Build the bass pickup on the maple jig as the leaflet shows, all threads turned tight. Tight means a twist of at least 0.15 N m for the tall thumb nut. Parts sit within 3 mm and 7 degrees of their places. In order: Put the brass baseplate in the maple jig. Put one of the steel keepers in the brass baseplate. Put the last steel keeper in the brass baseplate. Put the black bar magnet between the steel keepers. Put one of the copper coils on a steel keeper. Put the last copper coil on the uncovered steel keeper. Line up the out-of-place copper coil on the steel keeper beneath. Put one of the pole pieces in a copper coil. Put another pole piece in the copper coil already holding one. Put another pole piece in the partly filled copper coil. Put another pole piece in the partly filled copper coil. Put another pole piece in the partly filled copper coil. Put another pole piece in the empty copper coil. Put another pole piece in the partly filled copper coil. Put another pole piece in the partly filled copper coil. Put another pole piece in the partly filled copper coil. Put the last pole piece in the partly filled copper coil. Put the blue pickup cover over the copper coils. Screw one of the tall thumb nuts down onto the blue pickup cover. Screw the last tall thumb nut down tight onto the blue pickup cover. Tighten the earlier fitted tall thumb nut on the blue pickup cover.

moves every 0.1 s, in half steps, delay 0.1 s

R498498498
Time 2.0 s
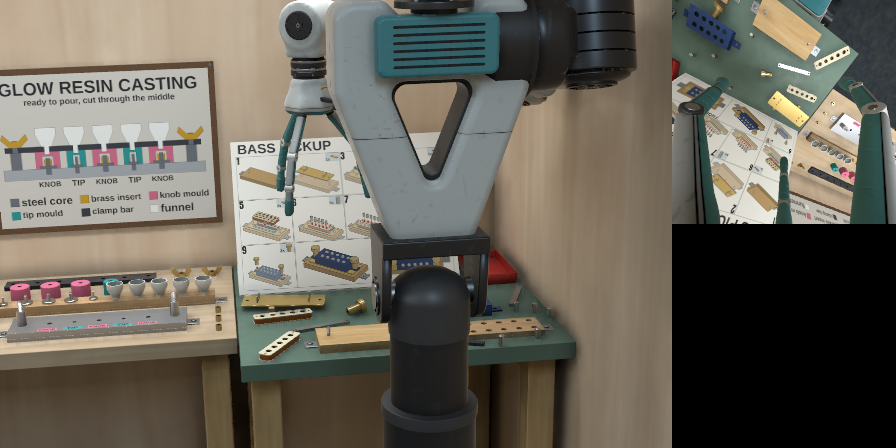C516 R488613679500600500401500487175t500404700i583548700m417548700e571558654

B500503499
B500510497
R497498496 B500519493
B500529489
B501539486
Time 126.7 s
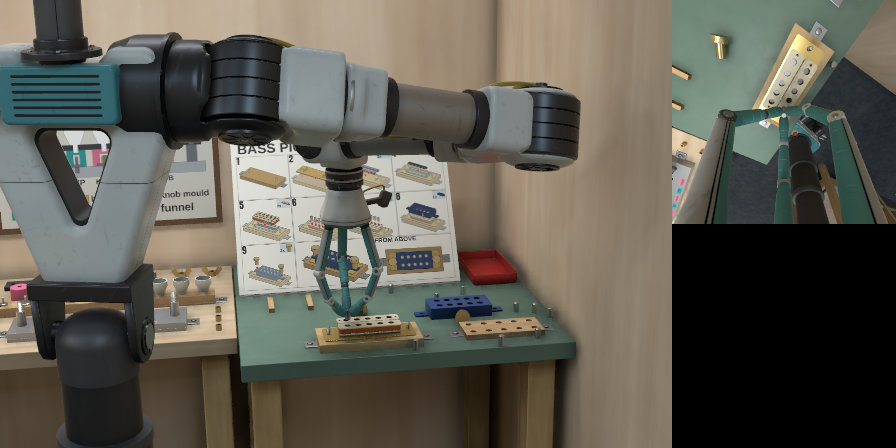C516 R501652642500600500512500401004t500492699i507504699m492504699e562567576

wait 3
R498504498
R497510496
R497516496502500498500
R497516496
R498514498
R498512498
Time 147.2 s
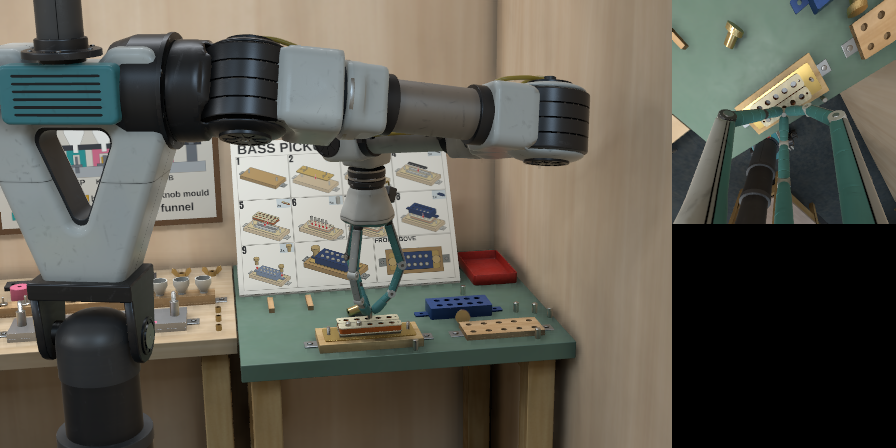C516 R510652643500600500553500415004t500491699i508504698m493504698e564564571

R500516498
R498514498
R498512498
R498508498
hold
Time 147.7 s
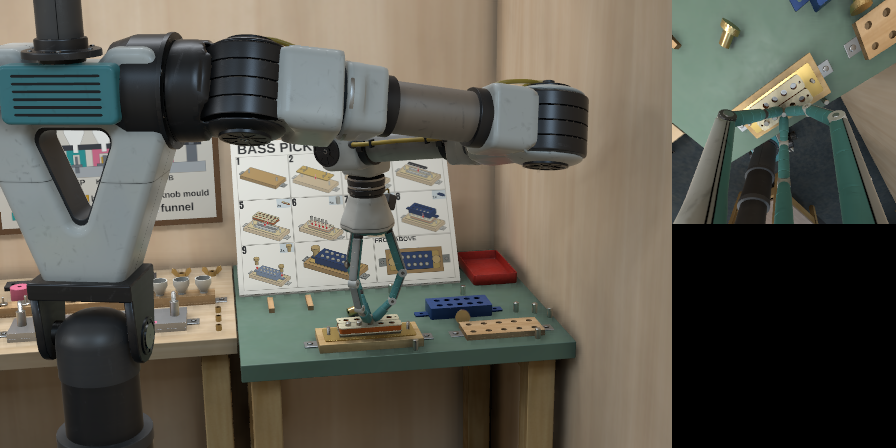C516 R510656643501600500553500415004t500491699i508504698m493504698e564565571

hold
hold
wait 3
Rt500505498i492495497m508496497
Rt500501500i500500501m500500501
Rt500499500i501500500m499500500
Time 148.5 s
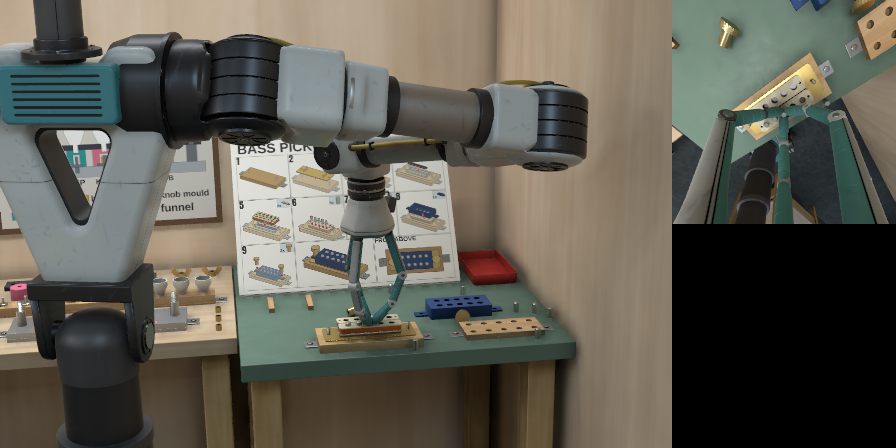C516 R510656643501600501553500415005t500491699i508504699m493504699e564566571

Rt500498500i501501500m499501500
Rt500498500i501501499m499501499
Rt500498500i502501500m498501500
Ri502501500m498501500
Rt500498500i502501500m497502500
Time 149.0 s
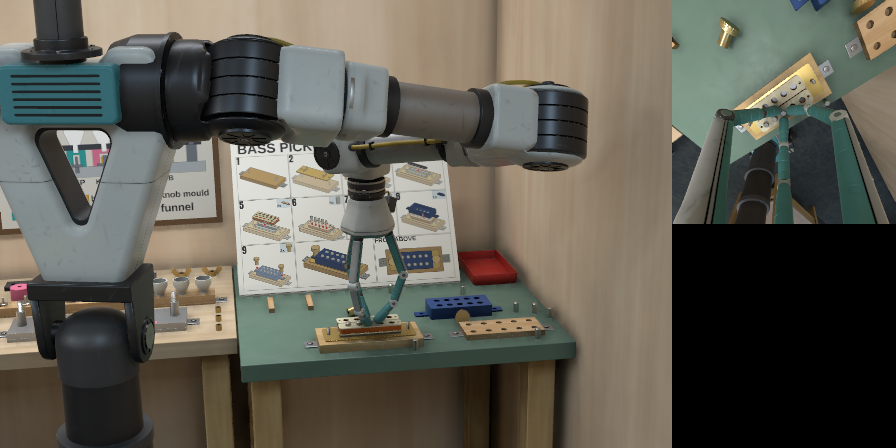C516 R510656643501600501553500415011t500488699i511506699m490506699e564566571

Rt500498500
Ri502501500m498501500
Ri501501501
Ri501501501
Rt500499501
hold
R498494498
R498478498
R498460502
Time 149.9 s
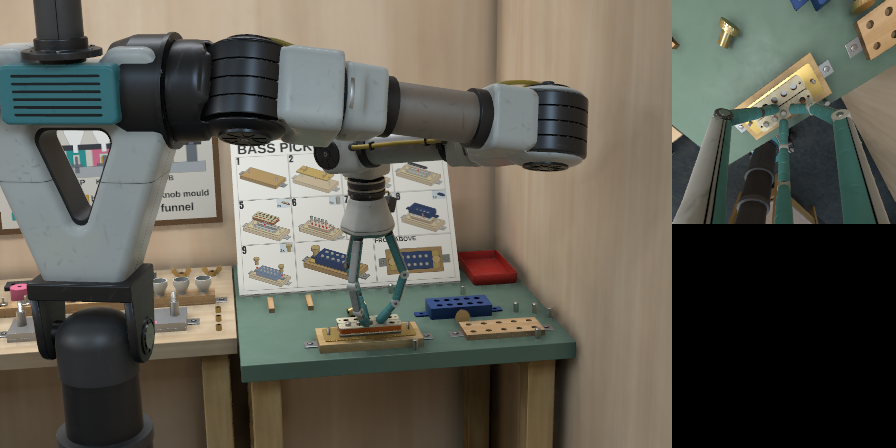C516 R510655643501600501553500415017t500485700i513508700m487507699e564565571

R502444524500508500500
R508442553500516500500
R514454587500526500500e484492556
R517472613498532500500
R522486628500536500500
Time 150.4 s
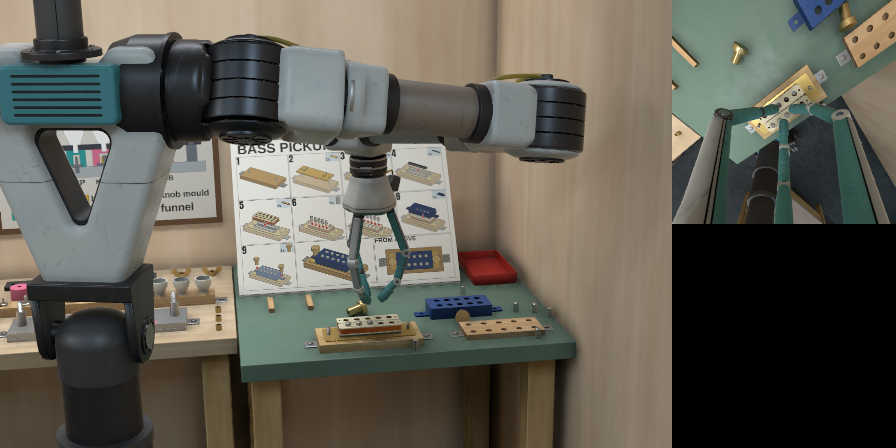C516 R512647652501600500545500411017t500485700i513508700m487507699e562564579

R523492634500538500500
R524494636502538500500
R523496634500540500500
R523498634502540500500
R523500632502538500500e437504595
